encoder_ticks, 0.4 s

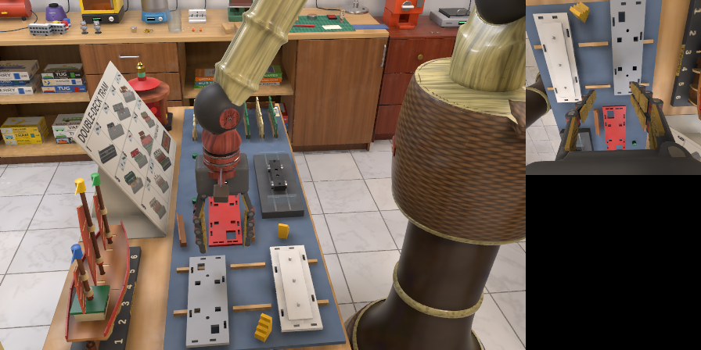R joints -37 39 33 72 0 35 112, 544 390 101, 0 0 -100, 96 26 0, 72. Torso joints 418. Base. Camera 362 1057 711, 13 -82 -56, -99 -17 1
1624,2496,2427,2873,2043,2441,3327,72,418,0,0,2048

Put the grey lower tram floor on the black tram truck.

1576,2641,2376,2733,2048,2480,3371,90,418,0,0,2048
